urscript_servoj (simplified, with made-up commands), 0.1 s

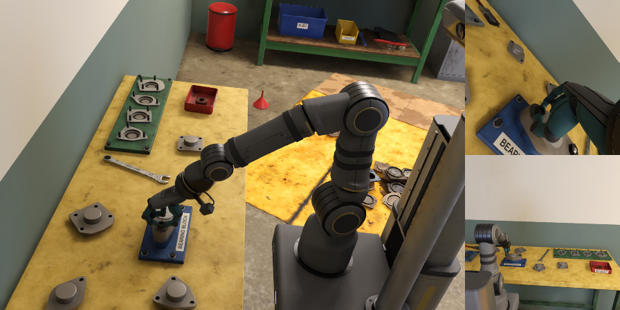R joints -11 -4 -5 128 -11 17 13, 461 47 70, 3 0 -100, 100 3 3, 6, tips 15 26 90, 15 51 92, 6 38 53. Torso joints 469. Base. Camera 350 812 836, -3 -81 -58, -99 -4 11
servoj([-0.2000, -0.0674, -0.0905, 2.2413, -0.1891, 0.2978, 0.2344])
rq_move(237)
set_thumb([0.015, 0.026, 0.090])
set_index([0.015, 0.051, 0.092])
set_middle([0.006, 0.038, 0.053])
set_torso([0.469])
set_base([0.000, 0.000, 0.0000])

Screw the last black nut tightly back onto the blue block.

servoj([-0.1301, -0.0502, 0.0940, 2.2269, -0.7302, 0.4572, 1.0737])
rq_move(255)
set_thumb([0.016, 0.038, 0.084])
set_index([0.018, 0.038, 0.084])
set_middle([0.006, 0.037, 0.053])
set_base([0.000, 0.000, 0.0002])
